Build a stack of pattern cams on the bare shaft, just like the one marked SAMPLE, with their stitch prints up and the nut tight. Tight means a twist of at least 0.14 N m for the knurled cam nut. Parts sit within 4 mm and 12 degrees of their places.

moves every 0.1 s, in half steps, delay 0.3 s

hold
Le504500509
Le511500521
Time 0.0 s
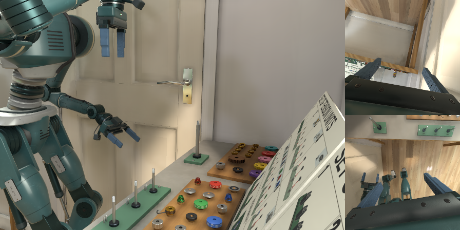C511 R455502469500600500484500401110e423480409 L457589544575552459546503589110e350544601

Le517500530
Le521500533
Le521500533
hold
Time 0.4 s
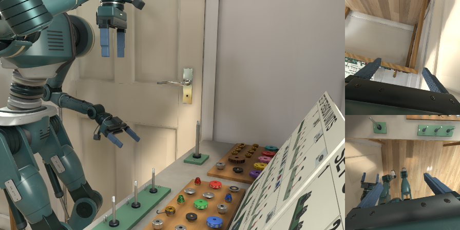C511 R455502469500600500483500401110e423479409 L457589544575552459546503589110e352544604

L500500500
hold
hold
hold
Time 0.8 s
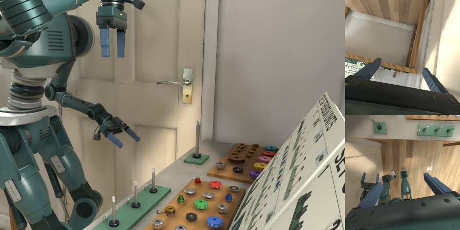C511 R455502469500600500483500401110e423480409 L457589544575552459546503589110e355544608

hold
B501497499
B502493497
B503488495
B504484493
B505481492
B506478490
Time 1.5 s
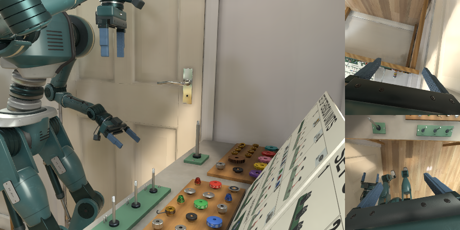C511 R455502465500600500483499401110e422480406 L458589541575552458547503588110e356544606

B507475489
B508471488
B509468487
B509466485
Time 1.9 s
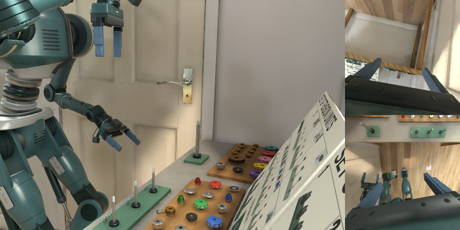C511 R454502452500600500480500402110e420480395 L459589527574552456550503587110e359544597

B509465485
B510463484
B511462484
B511461483
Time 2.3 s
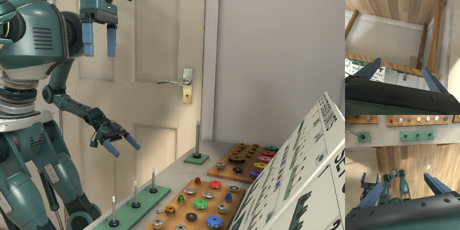C511 R452502436500600500476500403110e416480379 L460589511572552453553503585110e363544582

B510460483
B510460483
B510461483
B510462483
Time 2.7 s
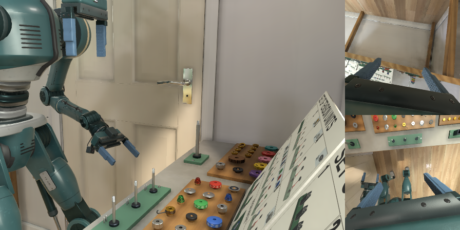C511 R448502412500600500471500404110e410480359 L461589486569552450557503582110e368544566

B510463484
B510464485
B509466486
B508469487
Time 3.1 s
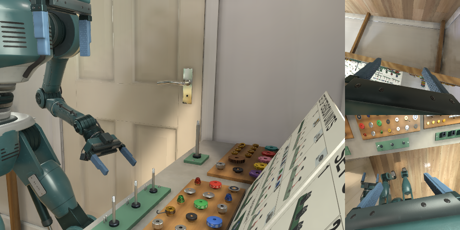C511 R445502394500600500466500406110e403480341 L460589468567552447561503579110e371544549

B508472488
B507475489
B506478490
B505482492
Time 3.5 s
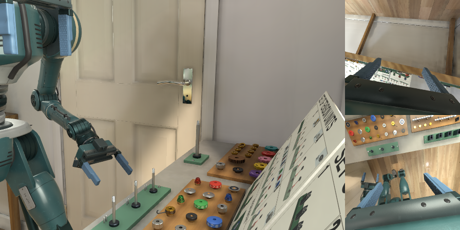C511 R441502377500600500463500407110e397480326 L459589450565552444564503577110e373544535

B504486494
B503490496
B502493497
hold
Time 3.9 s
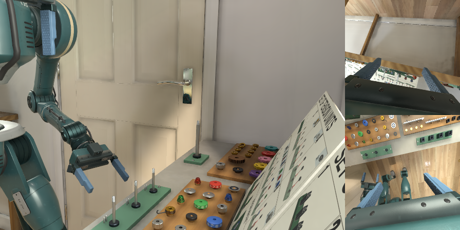C511 R438502367500600500461500408110e393480317 L458589440563552442566503575110e374544527

hold
hold
hold
hold
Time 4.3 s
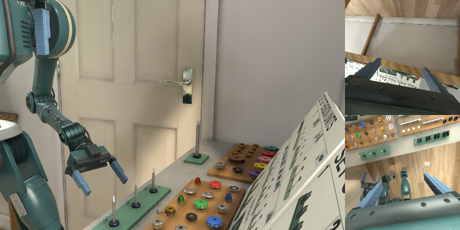C511 R437502365500600500460500408110e392480315 L458589438563552442566503575110e374544525

E502500
E515501
E541504
E575507
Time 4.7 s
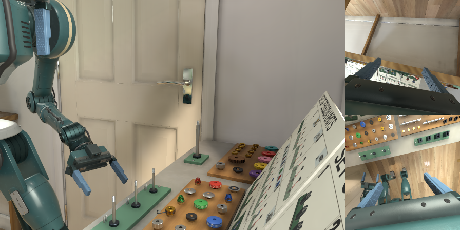C511 R437502365500600500460500408110e392480315 L458589438563552442566503575110e374544525

E607510
E633512
E647513
E651513
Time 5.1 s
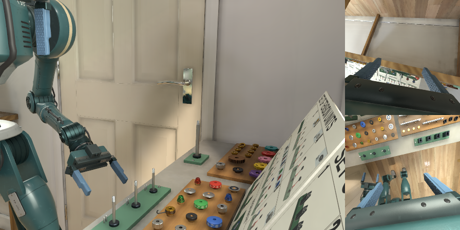C511 R437502365500600500460500408110e392480315 L458589438563552442566503575110e374544525

E643512
E623511
E594508
E558505
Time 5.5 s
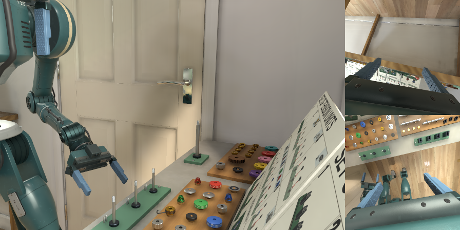C511 R437502365500600500460500408110e392480315 L458589438563552442566503575110e374544525

hold
hold
hold
hold
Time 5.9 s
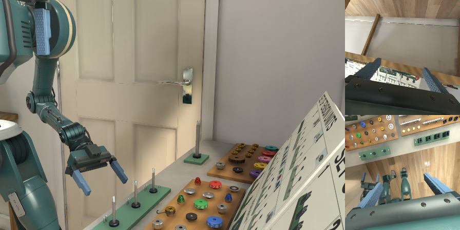C511 R437502365500600500460500408110e392480315 L458589438563552442566503575110e374544525

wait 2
L502486511508506503460
L506468525516514508460
L510444544524526515460e600472589
L511428557530534524463e640448605
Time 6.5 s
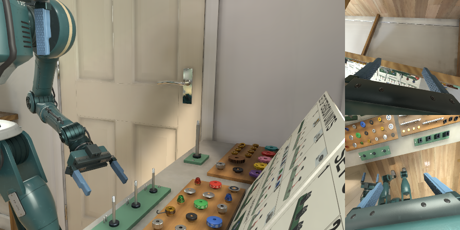C511 R437502365500600500460500408110e392480315 L458589438563552442566503575110e376543527

L510414566535540527500e673418605
L512408571540542527500e681388588
L511406576543544525500e666366567
L513404577544542521500
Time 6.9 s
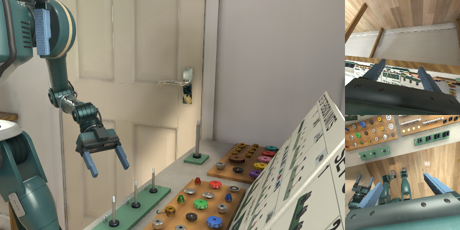C511 R437502365500600500460500408110e392479315 L460573450540572444582500558073e403533547

L514402580546542517500
L518402580546542513500
L520404577544540509500
L520408574542538508500
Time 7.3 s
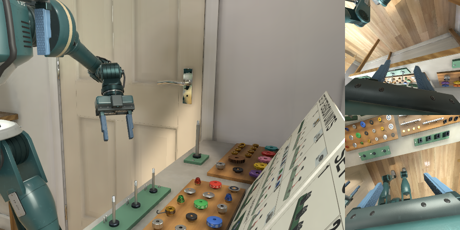C511 R437502365500600500460500408110e392479315 L462556463515590459594500534063e432504558

L521406575543538503500
L524402579545540500500
L522420563538532500500e540510473
L513454536522520499500e524492484
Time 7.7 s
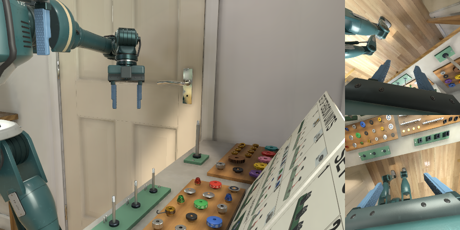C511 R437502365500600500460500408110e392479315 L466533481501600491600499502063e441494556

L507478519513510499500e510482499
L506484513508506498500e504474500
L505484510506506499500e501474503
L505486510506506499500e498476506
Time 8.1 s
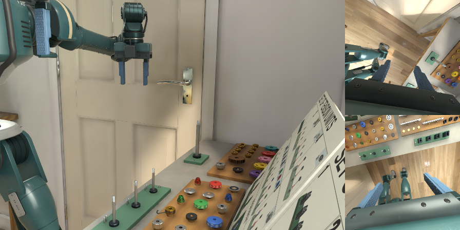C511 R437502365499600500460500408110e392480315 L468522490502600509599500486063e447492553

L504486512508506498500e502472501
L504484512508506498500e502472501
L504484512506506499500e498474503
L504484512506506499500
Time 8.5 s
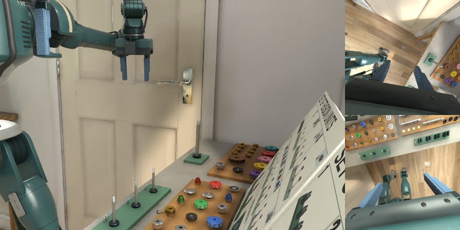C511 R437502365499600500460500408110e392480315 L470519493503599514598500481063e447487553

L504484512506506499500
L505486510508506498500
L504484512508506498500
L504484512507506497500
